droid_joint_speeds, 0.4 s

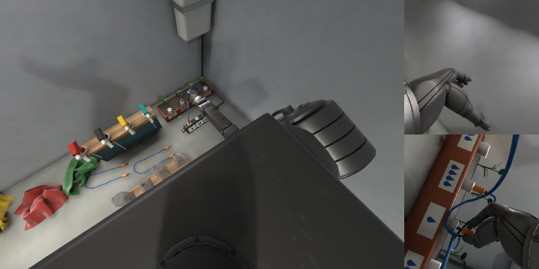R joints 13 10 -2 60 8 4 -70, 619 -319 123, 69 -62 -37, 69 72 9, 4, tips 13 26 104, 13 47 106, 5 38 52, -8 37 47, -18 35 43. L joints 47 95 -7 143 61 -67 139, 434 281 710, 77 -56 -31, -60 -80 -3, 81, tips 13 10 103, 18 -89 104, 3 -89 105, -11 -90 102, -24 -88 86. Torso joints 916. Base. Head -34 66. Camera 102 -32 783, 34 -23 -91, -56 -83 0

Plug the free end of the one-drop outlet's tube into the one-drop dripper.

[0.02, 0.00, -0.01, -0.06, 0.00, 0.04, 0.01, 1.00, 0.000, 0.000, 0.000, 0.000, 0.000, 0.000, 0.000, 0.000, 0.000, 0.000, 0.000, 0.000, 0.000, 0.000, 0.000, -0.01, -0.01, 0.01, 0.00, 0.00, -0.01, 0.00, 0.00, 0.000, 0.000, 0.000, 0.000, 0.000, 0.000, 0.000, 0.000, 0.000, 0.000, 0.000, 0.000, 0.000, 0.000, 0.000, 0.000, 0.000, 0.000, 0.000, 0.00, 0.00]
